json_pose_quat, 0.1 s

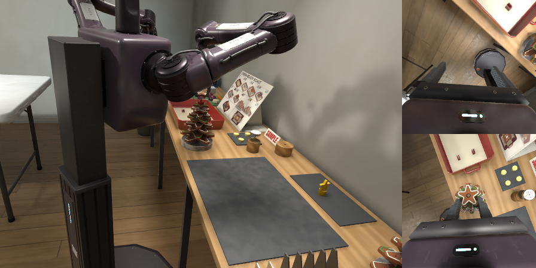R 420 25 261, 33 34 -88, 71 -71 0, 40. L 384 403 255, 0 0 -100, 5 -100 0, 110. Base. Camera -368 -758 555, 66 64 -40, 72 -68 10
{"right": {"position": [0.420, 0.025, 0.261], "rotation": [0.094, -0.896, -0.371, -0.224], "gripper": 0.040}, "left": {"position": [0.384, 0.403, 0.255], "rotation": [0.000, -1.000, -0.023, 0.001], "gripper": 0.110}, "base": [0.000, 0.000, 0.000]}

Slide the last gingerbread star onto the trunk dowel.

{"right": {"position": [0.420, 0.025, 0.257], "gripper": 0.035}}
